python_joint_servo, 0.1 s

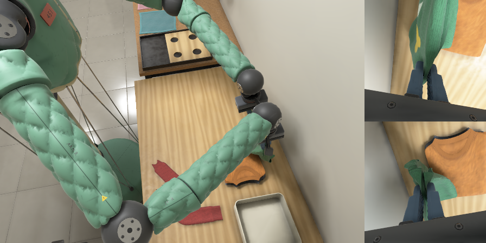R joints 44 53 -56 95 57 -78 -54, 810 -403 233, 20 1 -98, -98 0 -20, 8. L joints 65 0 -86 72 54 -82 -17, 805 -261 236, 20 0 -98, -98 0 -20, 8. Torso joints 930. Base. Camera 485 -799 1073, 3 56 -83, 99 -16 -6
right.servo_j([0.772, 0.926, -0.975, 1.665, 0.997, -1.358, -0.949])
right.gripper.move(0.008)
left.servo_j([1.143, 0.002, -1.499, 1.255, 0.941, -1.432, -0.301])
left.gripper.move(0.008)
torso.move(0.930)
base.move(0.000, 0.000, 0.000)

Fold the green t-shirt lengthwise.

right.servo_j([0.814, 0.913, -0.974, 1.653, 1.058, -1.456, -0.963])
right.gripper.move(0.007)
left.servo_j([1.158, 0.000, -1.459, 1.243, 1.022, -1.492, -0.341])
left.gripper.move(0.006)
